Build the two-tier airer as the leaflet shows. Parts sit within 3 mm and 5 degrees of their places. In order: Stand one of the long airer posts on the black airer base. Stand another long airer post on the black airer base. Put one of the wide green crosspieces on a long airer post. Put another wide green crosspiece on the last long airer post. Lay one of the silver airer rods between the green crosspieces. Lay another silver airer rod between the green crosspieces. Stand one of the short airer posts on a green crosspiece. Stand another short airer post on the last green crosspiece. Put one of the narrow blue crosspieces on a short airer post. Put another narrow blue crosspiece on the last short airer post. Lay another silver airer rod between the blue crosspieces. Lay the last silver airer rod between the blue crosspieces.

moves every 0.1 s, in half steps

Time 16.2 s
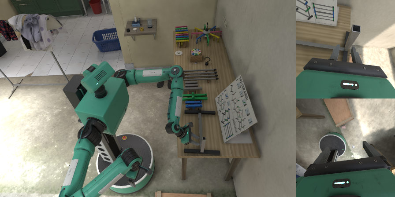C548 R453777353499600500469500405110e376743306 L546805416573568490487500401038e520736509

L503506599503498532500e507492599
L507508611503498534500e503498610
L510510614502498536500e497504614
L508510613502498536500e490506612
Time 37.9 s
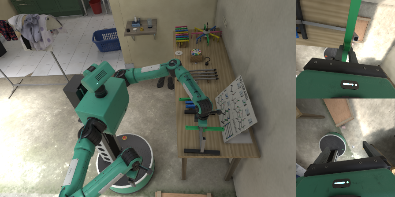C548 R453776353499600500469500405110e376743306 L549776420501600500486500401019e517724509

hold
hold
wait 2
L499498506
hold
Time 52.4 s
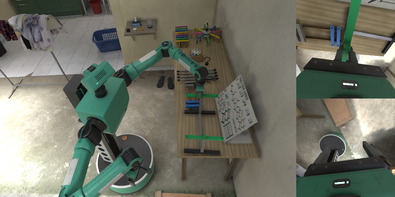C548 R453776353499600500469500405110e376743306 L559784495501600500487500401019e507731573

L499516502
L499512502
L497506501500500500519
hold
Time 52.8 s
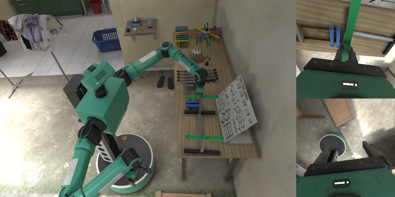C548 R453776353499600500469500405110e376743306 L559788495501600500487500401026e507732573

hold
hold
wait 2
L496486502
L492474502e499488497
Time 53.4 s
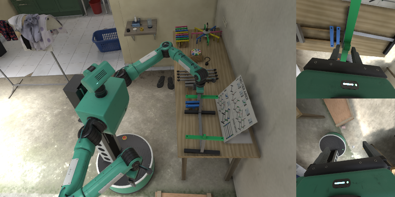C548 R453776353499600500469500405110e376743306 L559788495500600500487500401038e507732573

L489462503e496482500
L488460505e495482501
L489472519
L491490536500500500488
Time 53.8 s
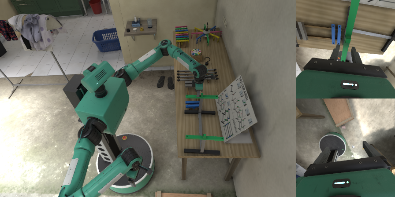C548 R453776353499600500469500405110e376743306 L557780497501600500488500401038e505729575

L492510562
L491524583499498502500
L491534594
L492536597500498500500e457526558
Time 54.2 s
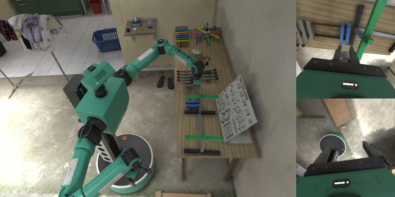C548 R453776353499600500469500405110e376743306 L555784513500600500488500401026e498734587

L492538597e454524556
L492538597501498498500e450524554
L491538599
L491538599500498500500
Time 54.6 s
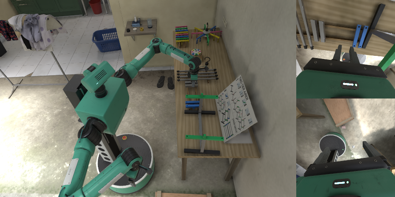C548 R453776353499600500469500405110e376743306 L554793534501600500490500401026e487739599

L490540596500496500500
L492540597
L492538597
L492536597502498501500
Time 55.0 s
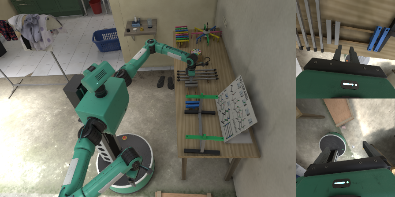C548 R453776353499600500469500405110e376743306 L553802555501600500491500400026e475746609

L490536596
L491536594500498500500
L491534587
L493528577501498498500
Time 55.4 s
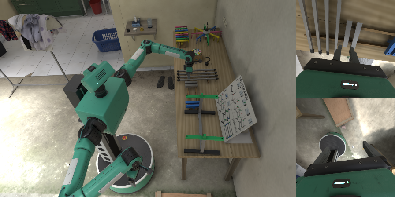C548 R453776353499600500469500405110e376743306 L552810576500600500493500400026e466750614

L494520554
L497512533
L496504514
hold
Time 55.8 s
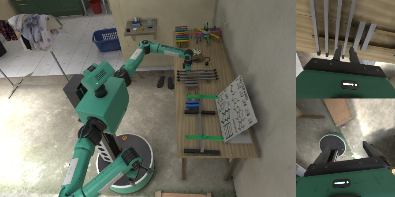C548 R453776353499600500469500405110e376743306 L551814584501600500493500400026e463751615

hold
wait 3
L499498497
hold
hold
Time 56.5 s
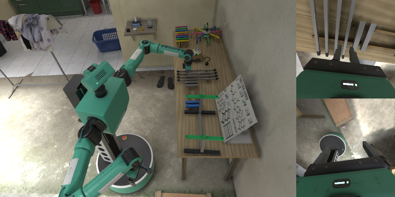C548 R453776353499600500469500405110e376743306 L551814584501600500493500400026e463751615

hold
L498508499
L498520499
L498536499
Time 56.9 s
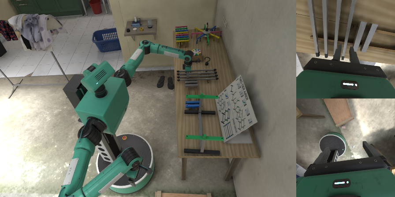C548 R453776353499600500469500405110e376743306 L551816584501600500493500400026e463751615

L498546499
L497544501
L498534499
L498524499
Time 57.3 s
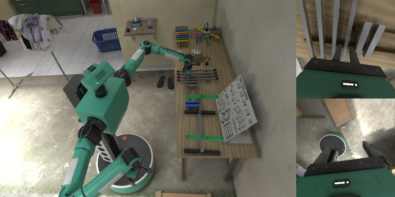C548 R453776353499600500469500405110e376743306 L551826584500600500493500400026e465752615

L498516499500498500500
L497510501
L497504501
L497500501
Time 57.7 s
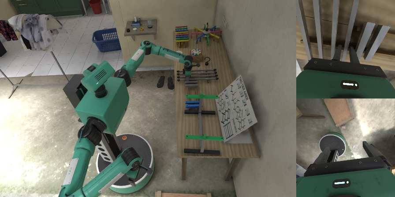C548 R453776353499600500469500405110e376743306 L551829584500600500494500400026e465752614

hold
L498498499500500500474
hold
hold
hold
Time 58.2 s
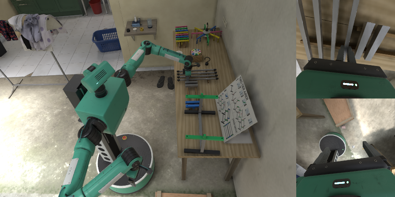C548 R453776353499600500469500405110e376743306 L551829584500600500494500400011e465752614

hold
hold
L497486501
L498472499
L500456496500504500500
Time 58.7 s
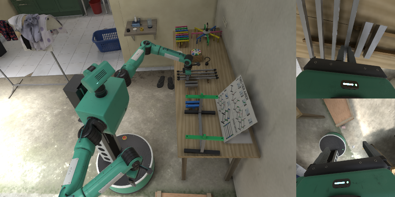C548 R453776353499600500469500405110e376743306 L551825584500600500494500400011e465752615

L503440488500508500500e503490499
L507426472500518500500e510486494
Re502500501 L513416457501528498500e522482490
L517412450500532500500e531480483
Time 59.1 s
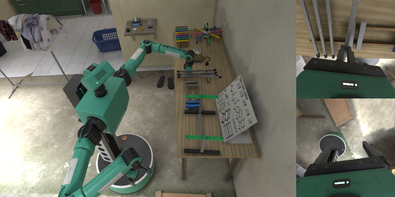C548 R453776353499600500469500405110e376743306 L554809577500600500478500402011e467750614

L519408447500534500500e537476480
L519412444500536500500
L520416442500536500500
L520422438500536500500
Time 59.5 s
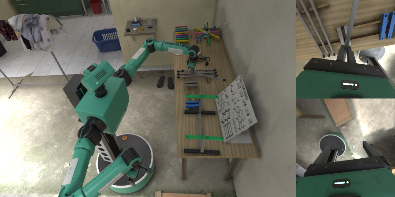C548 R453776353499600500469500405110e376743306 L558791565500600500453500412011e475744609

L520430433498536499500
L522440427498536499500
L520450421500536500500e547466458
L520460417501536498500e550466453
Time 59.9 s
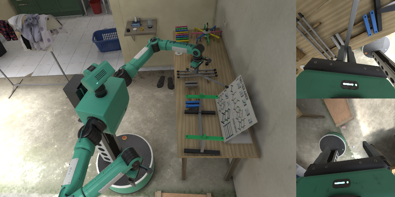C548 R453776353499600500469500405110e376743306 L563779548500600500431500428011e485738601

L521468413499536497500e549474452
L521480408498536499500e553476445
L521488404500536500500e554478439
L520492401500536500500e554484434
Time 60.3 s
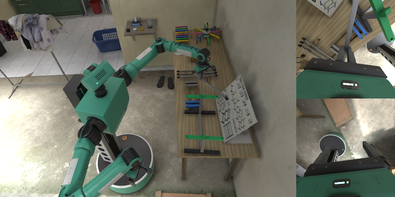C548 R453776353499600500469500405110e376743306 L567775531500600500415500447011e495732589

L521496399498536499500e551486432
L521498396498536499500e549486427
L521498396499536497500e547486423
L522496397499536497500
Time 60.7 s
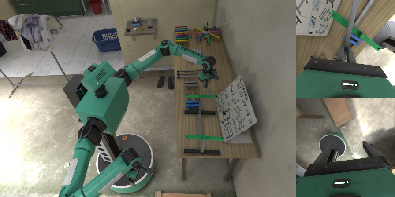C548 R453776353499600500469500405110e376743306 L573775505500600500403500475011e506729574

L521498399500536500500
L521498399500536500500
L521498399498534499500
L518498409498532499500e527494414
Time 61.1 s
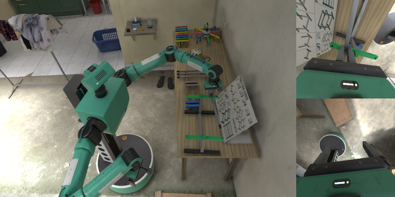C548 R453776353499600500469500405110e376743306 L578775483500600500400500502011e514729555

L516498421499528497500
L512496444499516497500
L505498468500506500500
L501498487
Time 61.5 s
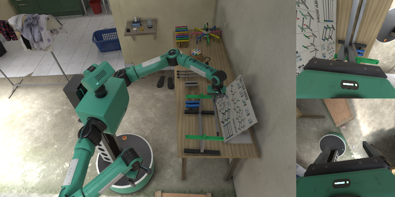C548 R453777353499600500469500405110e376743306 L580775472500600501401500513011e517728542

L498498499498500499500
L498498503
hold
L499498502
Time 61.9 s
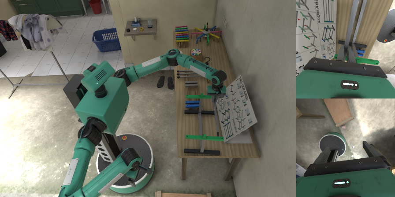C548 R453776353499600500469500405110e376743306 L580775472501600500401501513011e518728542

hold
hold
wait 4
L509502501
L521508500
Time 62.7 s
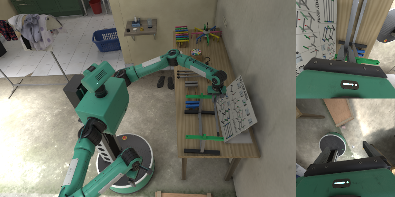C548 R453776353499600500469500405110e376743306 L581775472501600500401501512011e518728541

L531516499
L535520499
L522518499
L506512501
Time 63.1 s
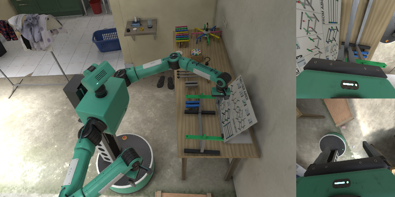C548 R453777353499600500469500405110e376743306 L587779471500600500401500512011e519731536

L498508503
L498510503
L499512502
L499512502
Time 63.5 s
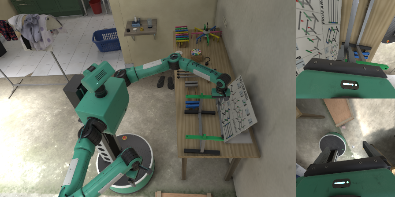C548 R453776353499600500469500405110e376743306 L588782471501600500401501512011e520732536

L496512502
L496510502
hold
hold
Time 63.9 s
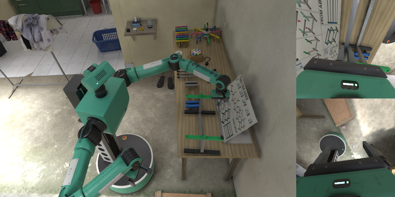C548 R453776353499600500469500405110e376743306 L587784471501600500401501513011e520734536

L499498502
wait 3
L498498503
L497498505
hold
L498498503
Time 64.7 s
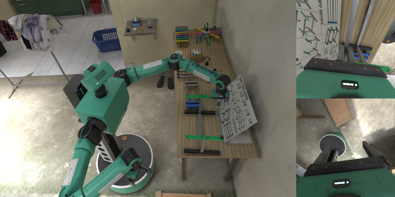C548 R453776353499600500469500405110e376743306 L587784471501600500401501512011e520734537

hold
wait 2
L498500503500500500517
hold
hold
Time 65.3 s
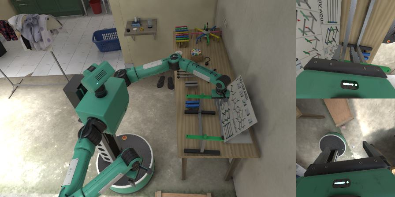C548 R453776353499600500469500405110e376743306 L587784471501600500401501513028e520734537

L497498501
hold
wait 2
L498486503
L498472503e499484490
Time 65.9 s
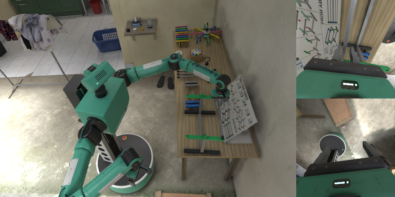C548 R453776353499600500469500405110e376743306 L587783471501600500401501513028e520733537

L497462505
L495462513500496500500
L489470535500488500500
L481480561500478500497
